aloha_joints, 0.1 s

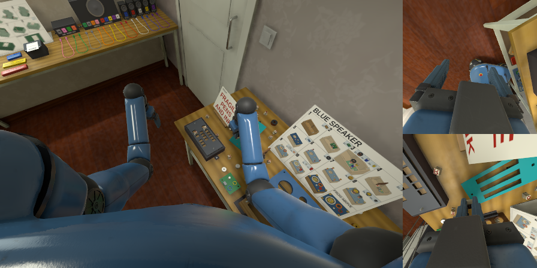R joints -16 20 95 -3 -114 -20, 531 -97 849, 4 -4 -100, 57 -82 6, 13. L joints 19 21 94 0 -114 -19, 521 368 846, 0 0 -100, 0 -100 0, 94. Torso joints 636. Base. Camera 97 12 1545, 50 9 -86, 17 -98 0
[0.332, 0.359, 1.634, -0.001, -1.993, -0.332, 1.00, -0.282, 0.346, 1.662, -0.057, -1.984, -0.347, 0.14, 0.636, 0.000, 0.000, 0.000]

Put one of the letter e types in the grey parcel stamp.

[0.332, 0.359, 1.633, 0.000, -1.993, -0.332, 1.00, -0.379, 0.438, 1.550, -0.078, -1.984, -0.302, 0.12, 0.636, 0.000, 0.000, 0.000]
